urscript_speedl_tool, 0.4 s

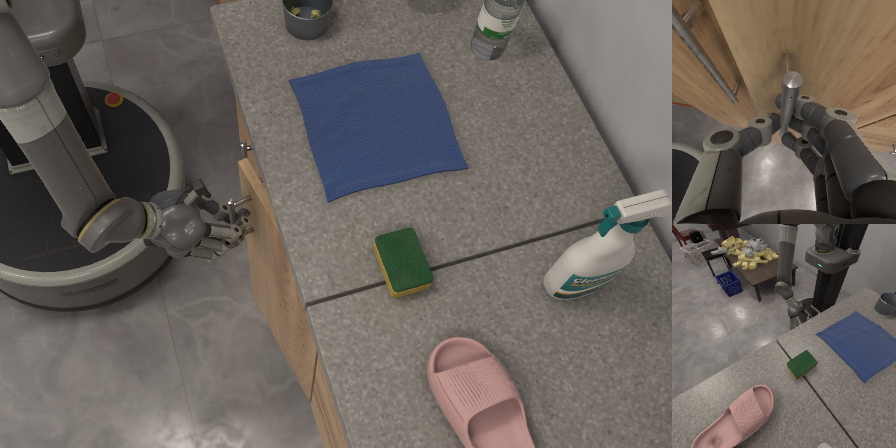R -115 1208 584, 67 67 31, 43 -1 -90, 5, tips 0 -15 174, 30 -2 173, 0 14 178, -30 8 178. Camera 1410, 6 90 44, 100 -6 0

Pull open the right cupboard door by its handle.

speedl(in_tool([-0.126, 0.085, -0.137, 0.16, 0.01, -0.14]), a=5)
rq_move(255)
set_thumb([0.000, 0.000, 0.000])
set_index([0.000, 0.000, 0.000])
set_middle([0.000, 0.000, 0.000])
set_ring([0.000, 0.000, 0.000])
